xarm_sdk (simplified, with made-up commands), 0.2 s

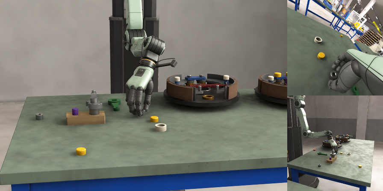R 608 85 843, 0 -1 -100, 88 -48 0, 41, tips 19 26 148, 31 86 150, 8 87 150, -13 48 80. Base. Camera 2291 193 1349, -96 -6 -26, -6 100 0
arm.set_servo_cartesian([607.6, 84.7, 842.6, 179.8, 0.3, 61.4])
arm.set_gripper_position(301)
arm.move_thumb(19.2, 26.2, 148.5)
arm.move_index(30.6, 85.8, 150.2)
arm.move_middle(8.2, 86.5, 149.6)
arm.move_ring(-13.4, 48.2, 79.7)
base.move(0.0, 0.0, 0.0)

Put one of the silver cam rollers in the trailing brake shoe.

arm.set_servo_cartesian([607.6, 85.0, 842.2, 179.8, 0.2, 61.4])
arm.set_gripper_position(288)
arm.move_thumb(19.2, 27.2, 148.5)
arm.move_index(30.5, 82.8, 150.2)
arm.move_middle(8.2, 85.5, 149.6)
arm.move_ring(-13.4, 48.2, 79.8)
